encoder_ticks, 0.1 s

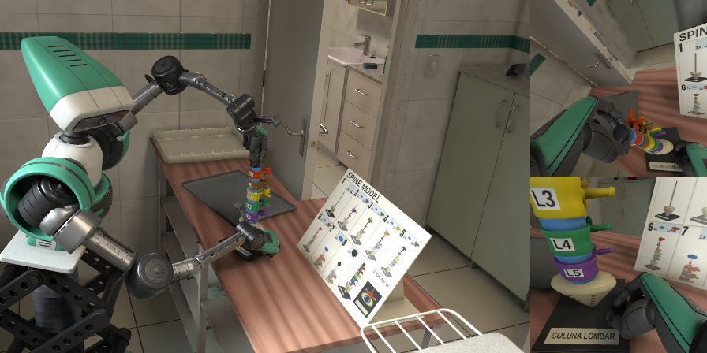R joints 60 9 -60 69 64 -45 26, 565 148 25, -25 53 -81, 89 46 3, 2, tips 21 33 123, 17 58 122, 6 44 73, -10 41 65, -21 39 58. L joints 143 29 -120 92 94 -102 115, 540 195 310, -1 1 -100, -40 -92 0, 27, tips 15 -26 125, 24 -67 126, 6 -69 126, -10 -41 66, -22 -39 60. Torso joints 211. Base. Camera 495 -1348 958, 5 91 -41, 100 -2 7
2730,2155,1367,2836,2780,1535,2339,2,21,33,123,17,58,122,6,44,73,-10,41,65,-21,39,58,3672,2383,678,3095,3113,892,3356,27,15,-26,125,24,-67,126,6,-69,126,-10,-41,66,-22,-39,60,211,0,0,2048

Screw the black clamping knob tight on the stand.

2725,2148,1360,2815,2779,1537,2328,12,15,28,124,15,65,125,6,44,72,-10,41,64,-21,39,58,3670,2383,677,3092,3110,895,3350,9,17,-45,118,22,-60,123,6,-60,121,-10,-41,63,-21,-39,57,210,0,0,2048
